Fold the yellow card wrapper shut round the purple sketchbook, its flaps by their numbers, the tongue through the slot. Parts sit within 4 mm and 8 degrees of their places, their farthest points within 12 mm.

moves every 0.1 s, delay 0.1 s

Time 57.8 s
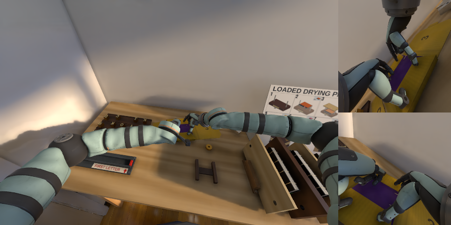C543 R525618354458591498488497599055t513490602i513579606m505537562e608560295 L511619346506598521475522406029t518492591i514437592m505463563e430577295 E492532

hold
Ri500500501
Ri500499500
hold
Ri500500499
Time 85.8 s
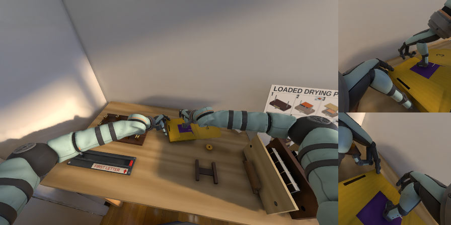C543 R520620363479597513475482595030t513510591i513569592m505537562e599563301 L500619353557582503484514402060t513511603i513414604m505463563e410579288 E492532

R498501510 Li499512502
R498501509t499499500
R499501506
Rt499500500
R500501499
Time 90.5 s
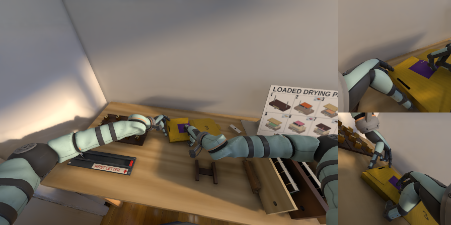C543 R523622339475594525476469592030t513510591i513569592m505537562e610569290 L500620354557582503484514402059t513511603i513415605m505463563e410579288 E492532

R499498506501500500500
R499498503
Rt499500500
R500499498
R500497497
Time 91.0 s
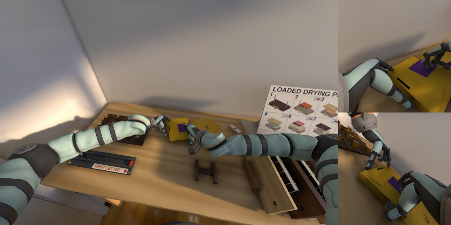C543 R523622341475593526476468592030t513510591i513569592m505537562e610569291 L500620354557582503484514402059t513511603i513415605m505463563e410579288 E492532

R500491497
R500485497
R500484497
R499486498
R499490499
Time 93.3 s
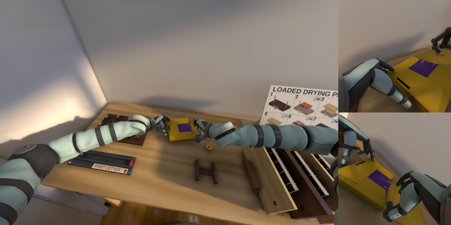C543 R538615344483597516500484599030t513510591i513569592m505537562e614558289 L500620354557582503484515402059t513511603i513415605m505463563e410579288 E492532

R529500509492515498500e502491498
R529500509491515498500
R529500510491515499500 L501505498
R528502510491515498500
R528503509491515498500
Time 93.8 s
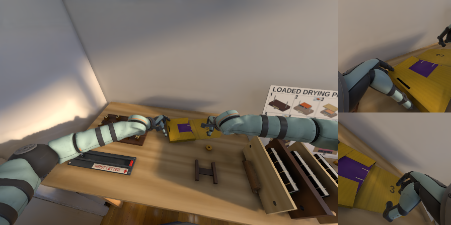C542 R555616349488599504529500596030t513510591i513569592m505537562e615554288 L500620354557582503484515402059t513511603i513415605m505463563e410580288 E492532

R529506509492515498500
R529509509492515498500
R527511509492514498500
R524512508493513498500
R517512505495509499500
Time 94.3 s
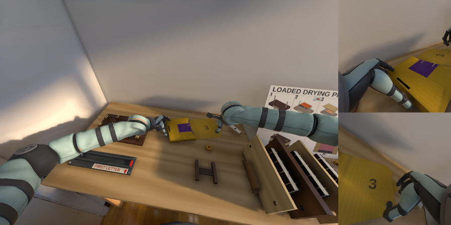C543 R570622354491599490554513583030t513510591i513569592m505537562e614554289 L500620354557582503484515402059t513511603i513415605m505463563e410580288 E492532

R509510502497505499500
R504508501
R501505500
Li497511502
hold
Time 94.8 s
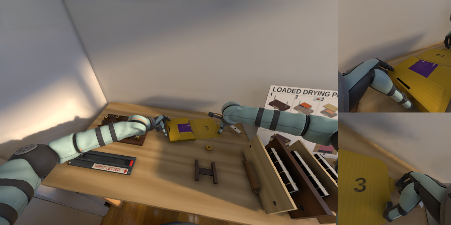C542 R574626355491599487560516578030t513510591i513568591m505537562e614556290 L500620354557582503484515402059t513511603i513415605m505463563e410580288 E492532

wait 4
Ri499501501
hold
hold
Ri499501502
hold
Li498512502
R499501500
R496501500
R494500500
R494500500
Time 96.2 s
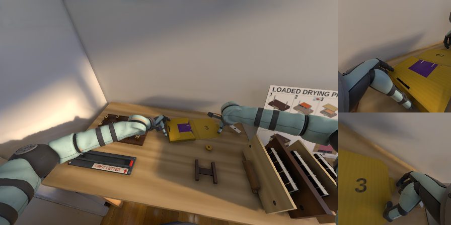C542 R573626355491599488560515578030t513510591i513569592m505537562e613556291 L500620354557582503484515402059t513511603i513415605m505463563e410580288 E492532

R495501500
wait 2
Ri500501500
hold
R498499499
R497496500
R496494500i500499500
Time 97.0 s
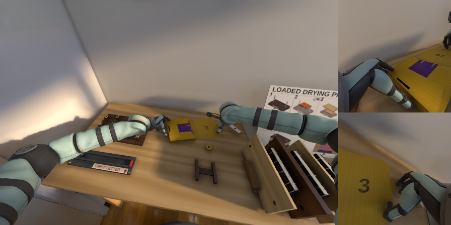C542 R572626355491599487560515578031t513510591i513570592m505537562e612556291 L500620354557582503484515402059t513511603i513415605m505463563e410580288 E492532

R495493499
R492494499
R490497499i500496500
R489499499 Li499511502
R487501499i501493500
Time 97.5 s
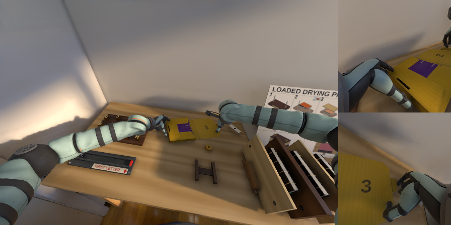C542 R570623355491599488561515578033t513510591i512574592m505537562e611556292 L500620354557582503485515402059t513511603i512415605m505463563e410580288 E492532

R486502499i501491499
R488504498499498501500i501490499
R490507498i501489499 Li500511502
R491509498i501489500 Lt501499501
R493510498i501490502 Lt502499501
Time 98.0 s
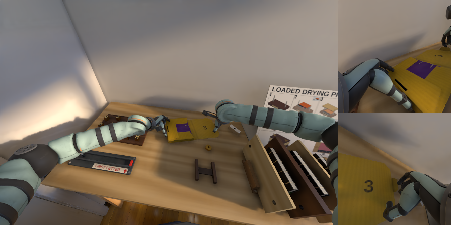C542 R566624355491599488560515578030t512510591i513568590m505537562e610557294 L500620354557582503484515402059t512511603i513416605m505463563e410580289 E492532

hold
R502497499 L501505498
R505494499i500500501
R509494501i499502501
R511496502i499505501
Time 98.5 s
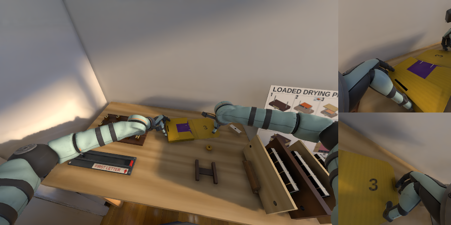C543 R567624354491599487560516579027t512510591i514562591m505537562e611556292 L500620354557582503484515402059t512511603i514416605m505463563e410580288 E492532

R512498501i499505500
R511500501i499504500 Lt502498500
R507501501
hold
hold
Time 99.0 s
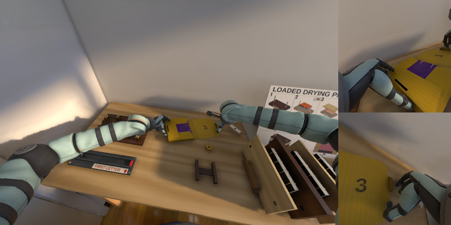C543 R572624355491599487560516579030t512510591i513568592m505537562e613556290 L500620354557582503484515402058t513511603i514416605m505463563e410580288 E492532

Li497510501
Lt502499501
hold
hold
hold
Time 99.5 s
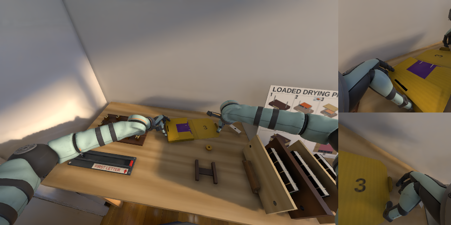C543 R572625355491599487560516579030t512510591i513568592m505537562e613556290 L500620354557582503484515402058t512511603i513416605m505463563e410579288 E492532

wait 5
Lt502498500
hold
hold
Lt502497501
Lt503497501
Lt503496501
hold
Lt503496501
Lt503496501
Lt503496501
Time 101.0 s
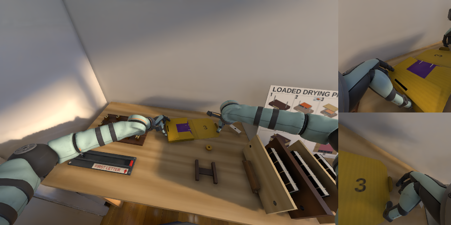C542 R572624355491599487560516579030t512510591i513568592m505537562e613556291 L500620354557582503484515402057t513509603i513415605m505463563e410579288 E492532

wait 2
Lt503495501i497511502
hold
Lt503497500
Lt503498499
hold
Lt505499500
Lt504498501
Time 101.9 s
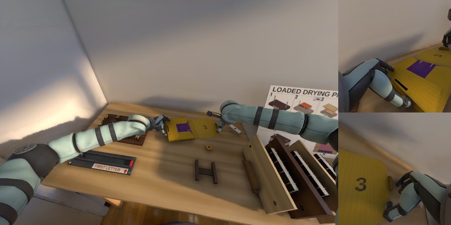C543 R572625355491599487560516579030t512510591i513568592m505537562e613556291 L500620354557582503484515402056t513508603i513416605m505463563e410579288 E492532

Lt504498501
hold
Lt503498500
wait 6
Re498494503
Re496487505 Li496510501
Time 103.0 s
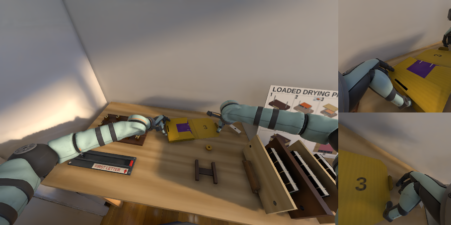C543 R572625355491599487560516579030t512510591i513568592m505537562e613555291 L500620354557582503484515402055t514507603i513416605m505463563e410580288 E492532

Re494484506
Re493483506
Re493483506
Li497511501
hold
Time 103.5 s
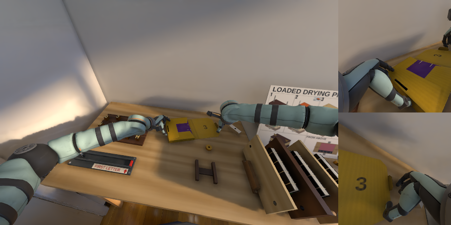C543 R572624355491599487559516579030t512510591i513568592m505537562e610546293 L500620354557582503484515403055t513507603i513415605m505463563e410579288 E492532

hold
Li497511502
hold
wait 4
R494502502500499500500
R490505503
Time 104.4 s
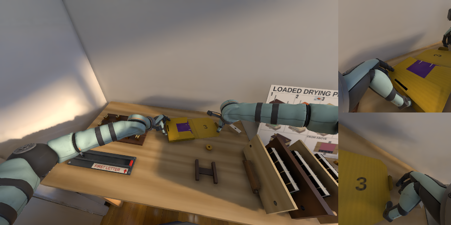C543 R572624355491599487559516579030t512510591i513568592m505537562e610546293 L500620354557582503484515403055t513507603i513415605m505463563e410579288 E492532

R490503502500499500500
R493501500
R494501499i500501500
R494501498
R496500499
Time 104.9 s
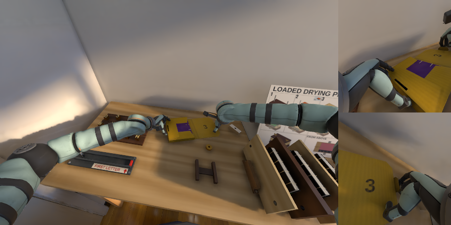C543 R567626356491599487558516580030t512510591i513568591m505537562e607548296 L500620354557582503484515403055t513507603i513415605m505463563e410579288 E492532

hold
R499496499
R499492499
R498487500
R497483499e498489500
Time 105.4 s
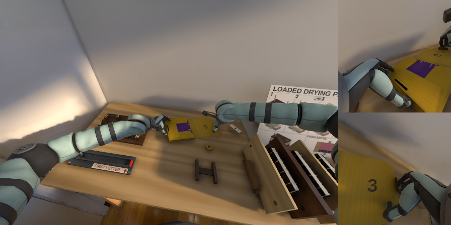C543 R567623355491599487558516580031t512510591i513570592m505537562e608546295 L500620353557582503484515403055t513507603i513415605m505463563e410579288 E492532

R495479499
R492476499i500498500
R489475498i500497500
R486474498i501496499
R483475497i501495499 Li498511501
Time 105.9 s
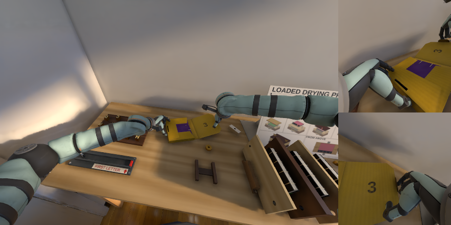C542 R563612355491599487559516579032t512510591i512572592m505537562e606540295 L500620354557582503484515402055t513507603i513416605m505463563e410580288 E492532

R481478497i501494499
R482482497
R483486497i501494500
R489493498
R495498499i501494500
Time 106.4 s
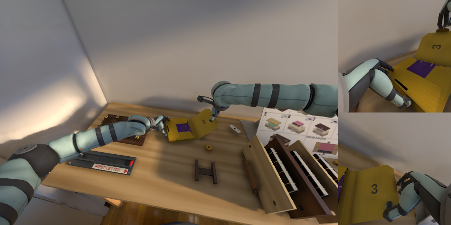C542 R555602354491599488559515579031t512510591i513570591m505537562e603536297 L500620354557582503484515402055t514507603i513415605m505463563e410580288 E492532

Li497511502
Ri501495501
R498502498
hold
hold
R506498501500492502500t501495504i500500506 L501503499
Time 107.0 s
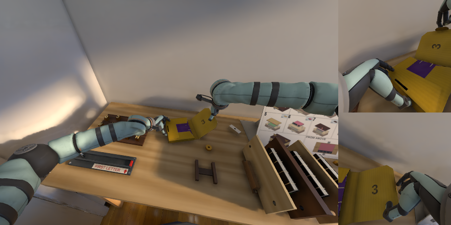C542 R555601354491599488559515580030t512510591i513569591m505537562e603536297 L500620354557582503484515402055t514507603i513416605m505463563e410580288 E492532

R515495503500485504500t500491509i500507514 L500501499
R520497505501483505500t500487513i501515513 L500500498497499501500
R521502507502483505500t499484509i501515507 L499499498498498501500
R521507507502483505500t502488504 L498499498498497500500
R520510507502482505500t500494500i499506499 L497500498498496500500
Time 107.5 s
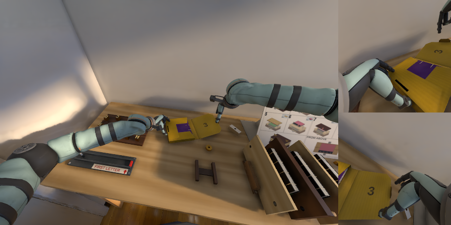C543 R565602357487598486530517594057t513492604i513585605m505537562e614538287 L500619353557582503486514402053t514506603i512419606m505463563e410579288 E492532

R517514507502482505500t500497500 L497503498
R515518508502483505500i500503499 L498505498i498505500
R513521507502483505500 L498506499i498505500
R509522506502483505500 L498507499t502500500
R503521505502483504500 Lt502500500
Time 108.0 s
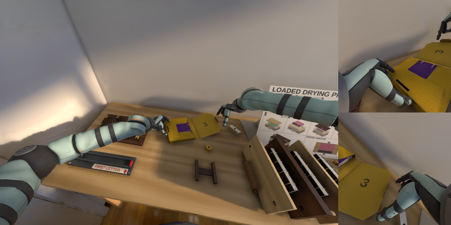C542 R573613362482597484496515599061t513490603i513589604m505537562e617545284 L499620354557582505487514402052t516506603i513419606m505463563e410581288 E492532

R499517503502483504500 Lt502500500
R495507501502482505500 Li497506501
R493496499502483505500 Li497506501
R494487498503486506500 L499506499
R494482499503488507500
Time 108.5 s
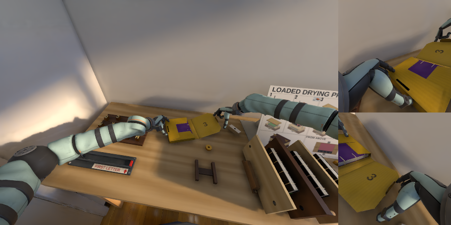C542 R571615362478596482465509593061t513489603i513589604m505537562e618550284 L499620354557582505488515402052t517506603i514419606m505463563e410581287 E492532

R489482499503490507500
R484486498502492507500i500499500 Li496506500
R478495497501493506500
R473504497499494504500e493507510
R471513497498496502500i500501500e490508513
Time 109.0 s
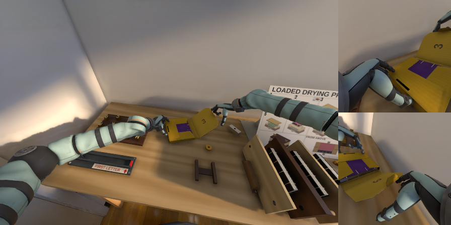C542 R561610361469593481451502587061t513489603i513588604m505537562e617552286 L499620354557582505488515402052t516506603i514419606m505463563e410581288 E492532

R471519496498497501500e490511512
R474522495498498501500e490512511
R477521495498498501500
R482514496
R487508496500499500500 Li495507501
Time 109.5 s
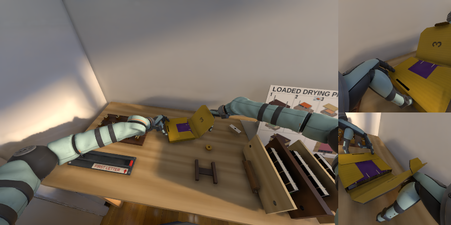C543 R548621359469592477447504585061t513489603i513589604m505537562e612557291 L499620354557582505488515402052t517506603i514419606m505463563e410581287 E492532

R492499496502498501500
R495493497505497502500
R495490498506497503500 Li495507500
R492490498506497503500
R490491498507497504500 Li495506500
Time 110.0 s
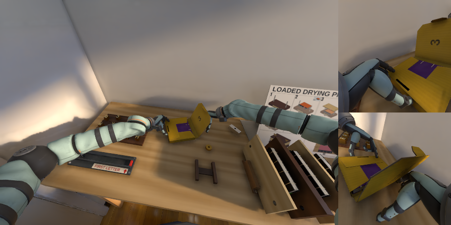C543 R544618357466592483443495582061t513489603i512589604m505537562e613558290 L499620354557582505487515402052t516506603i513419606m505463563e410581287 E492532

R488493498507497504500
R486496497507497504500
R484499497507497504500 Li495506500
R484501498506498504500i502501500
R484501498506498504500
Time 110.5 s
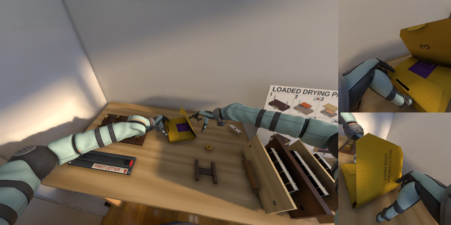C542 R537617357460591493440480578061t513489603i513589604m505537562e614561289 L499620354557582505487515402052t516506603i513419606m505463563e410581287 E492532

R484501497506499504500
R484501497505500504500
R486500497504499504500
R489501498
R492501499500498499500 L499504499499499501500
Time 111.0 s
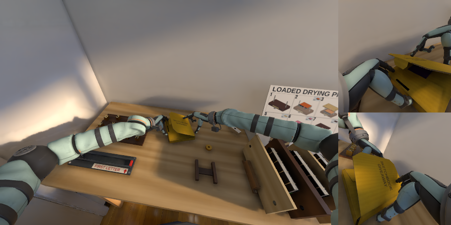C542 R529618356454589500441469575061t513489603i514590604m505537562e612565290 L499620354557582505487515402052t516506603i513419606m505463563e410581287 E492532

R495501500498497497500i500499500 L499503499500498500500
R498501500496500497500e495493507 L498501499499497500500i496507500
R500501499496503497500 L497500498498495500500
R502500498496505498500i499500500 L496501498498492499500i497506501
R502500498496506499500 L495501497499491499500e501508496
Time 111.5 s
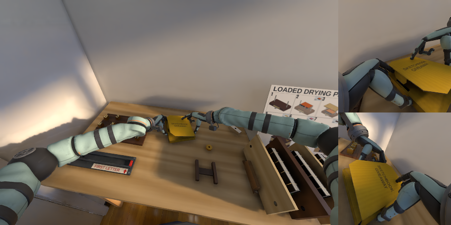C543 R529619355458590495441476577061t513489603i514590603m505537562e611560291 L499619353558581509494516401052t515506603i511421606m505463563e409583285 E492532

R501499498 L495501497499489499500i498505501
Ri499498501 L495501498498489499500
L496502499499493499500i499504500
L498502499499497500500i499502500
Ri500497501
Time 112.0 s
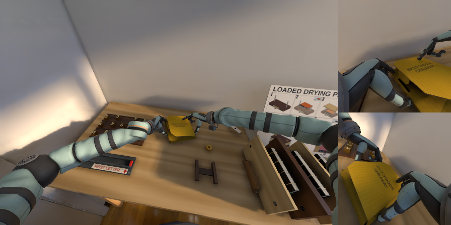C543 R530619355458590495444478580061t512489603i513590603m505537562e611558292 L497619353557580517506516401051t515507603i512422606m505463563e410587284 E492532

Li499501500
hold
Rt501500500 Li498500499
hold
Rt502501500 Li498499499
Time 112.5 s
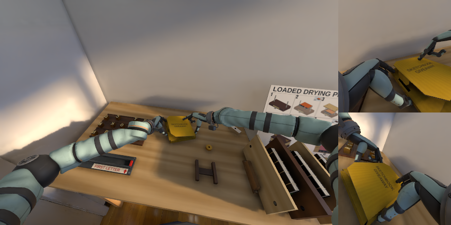C543 R530619355458590495444478580061t512489603i513589604m505537562e611558292 L497619353557581516507515401052t515507603i513421606m505463563e410587284 E492532

hold
Rt502502500
Rt503502500 Li499501500
Rt503503501 Li499502501
Rt502503501
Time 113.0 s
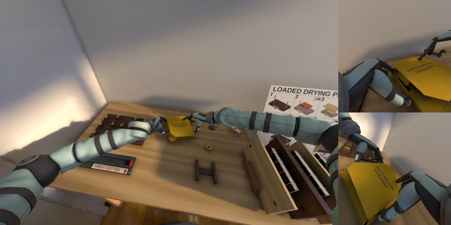C543 R530619355458590495443478580060t513491602i513589604m505537562e611558292 L497619353557581517507516401052t516506603i513420605m505463563e410587284 E492532

Rt502504501i500499500 Li499503501
Lt502499500
Lt501499500
Rt503502500 Lt502499500i499502500
Lt501500500
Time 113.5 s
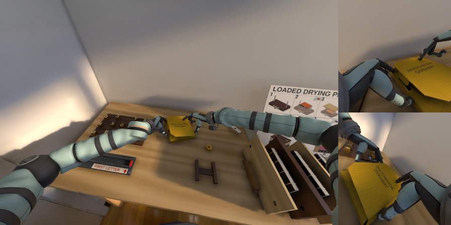C543 R530619355458590495443478579058t513492603i513589604m505537562e611558292 L497619353557581517507516401052t517506603i513420606m505463563e410587284 E492532

hold
Ri500499500 Li499502500
hold
Ri500498500
Ri500497501
Ri500495501
Ri500494502
Ri500493502
Ri500494502
Ri500493501
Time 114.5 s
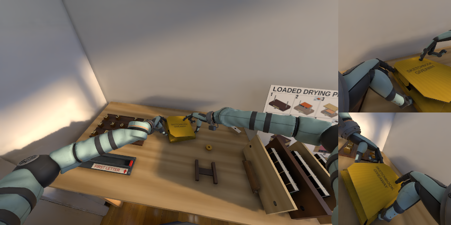C543 R530619355458590495443478579056t513492603i513585605m505537562e611558292 L497619353557581517507515401052t517506603i513420606m505463563e410587284 E492532

Ri500493501
Ri500494501 Li499503500
Ri500495501
hold
Ri500495501
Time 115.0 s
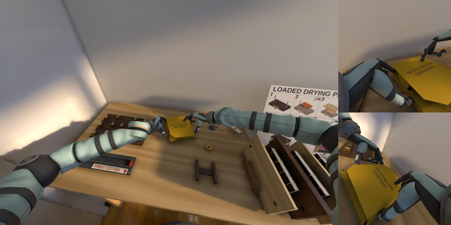C543 R530619355458590495443478579054t513492603i513580606m505537562e611558292 L497619353557581517507515401052t517506603i513420606m505463563e410587284 E492532

Ri500495501 Li499504501
Ri500495501
Ri500495501 Li499505501
hold
Rt503501500
L499501499
hold
Li498505501
Rt504501500
R499499499501501500500
Ri500496501 Li499504500
R501499499500500501500 Li499503500
